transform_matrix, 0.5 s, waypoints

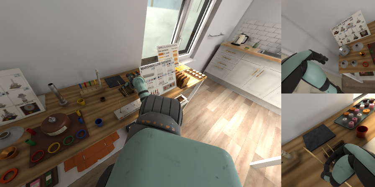R 350 -617 96, 76 35 -55, 10 -90 -43, 0, tips 14 32 90, 16 43 92, 5 37 56. L 414 145 519, 0 0 -100, -100 0 0, 81, tips 13 10 103, 18 -89 104, 3 -90 105. Base. Head -73 42. Camera 69 -81 618, 15 -71 -69, -95 -30 10
right matrix: 0.640 0.097 0.762 0.350 -0.278 -0.895 0.347 -0.617 0.716 -0.435 -0.546 0.096; gripper: 0.000; thumb: 0.014 0.032 0.090; index: 0.016 0.043 0.092; middle: 0.005 0.037 0.056
left matrix: 0.001 -1.000 0.001 0.414 -1.000 -0.001 0.002 0.145 -0.002 -0.001 -1.000 0.519; gripper: 0.081; thumb: 0.013 0.010 0.103; index: 0.018 -0.089 0.104; middle: 0.003 -0.090 0.105
base: 0.000 0.000 0.000
head: -1.268 0.737

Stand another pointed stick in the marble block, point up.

right matrix: 0.408 0.395 0.823 0.336 -0.167 -0.854 0.493 -0.569 0.898 -0.339 -0.282 0.115; thumb: 0.015 0.034 0.090; index: 0.016 0.041 0.090
left matrix: 0.001 -1.000 0.002 0.414 -1.000 -0.001 0.001 0.145 -0.001 -0.002 -1.000 0.519
